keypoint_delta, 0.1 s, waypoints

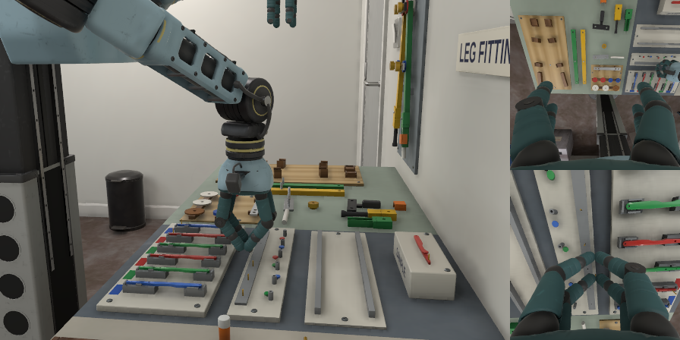R -16 281 730, 0 100 0, -98 0 18, 0, tips 19 -7 131, 19 7 131, -19 8 131, -19 -7 131. L 60 -79 1084, 0 100 0, -13 0 -99, 112, tips 19 66 131, 19 -66 131, -19 -66 131, -19 66 131. Base. Camera 316, 0 23 97, 100 1 0

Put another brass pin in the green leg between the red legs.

R419486509498501494502501505t500501500i500498499m500498499r500502499 L500500500500500501500500501 B500500500
